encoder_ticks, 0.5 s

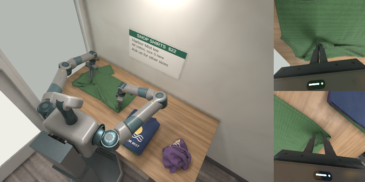R joints 95 28 -105 116 -89 69 -17, 507 -53 66, -3 13 -99, -97 -24 0, 36. L joints 88 31 -106 44 -74 101 -169, 680 395 51, -42 1 -91, -1 -100 0, 5. Torso joints 714. Base. Camera -210 -503 1319, 58 23 -78, 42 -91 4
3129,2363,849,3363,1030,2835,1856,36,3051,2396,841,2547,1206,3201,131,5,714,0,0,2048

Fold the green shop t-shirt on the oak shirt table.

3140,2319,823,3359,1004,2866,2085,36,3053,2397,842,2548,1207,3202,131,0,713,0,0,2048
